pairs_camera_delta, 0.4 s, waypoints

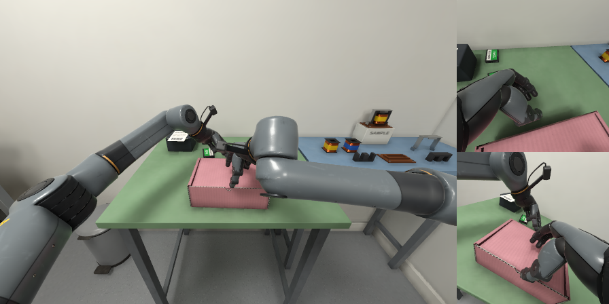R 11 60 488, -27 76 58, -3 -61 79, 61, tips 17 8 123, 27 86 125, 6 85 125, -13 41 66. L -7 4 659, 62 76 19, 0 25 -97, 30, tips 17 -23 124, 26 -69 125, 6 -70 125, -13 -40 66. Base. Head 0 30. Camera 411, 0 -87 -50

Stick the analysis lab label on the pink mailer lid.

R: position x=+41 y=-23 z=+21 rotation rx=-1.9 ry=-9.2 rz=-2.0 grip=+1 thumb thumb_x=+0 thumb_y=+0 thumb_z=+0 index index_x=+0 index_y=+0 index_z=+0 middle middle_x=+0 middle_y=+1 middle_z=+0 ring ring_x=+0 ring_y=+0 ring_z=+0 | L: position x=-41 y=-11 z=+19 rotation rx=+21.8 ry=-12.7 rz=+2.1 grip=+4 thumb thumb_x=+0 thumb_y=+2 thumb_z=+0 index index_x=+1 index_y=-3 index_z=+0 middle middle_x=+0 middle_y=-1 middle_z=+0 ring ring_x=+0 ring_y=+0 ring_z=+1 | base forward=+0 left=+0 turn_left=+0.0
